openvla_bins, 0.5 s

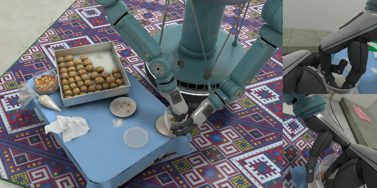R 124 79 1042, -3 52 85, 50 75 -44, 0, tips 15 36 124, 16 58 125, 6 43 73. L 129 95 1038, -74 28 62, 30 -68 67, 75, tips 15 -1 124, 21 -91 125, 4 -92 125. Camera 851, 2 -70 -72

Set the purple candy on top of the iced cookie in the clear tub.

128 128 128 128 128 128 50 128 128 128 128 128 128 128 128 128 128 128 128 128 128 128 148 128 126 128 128 129 128 128 127 128
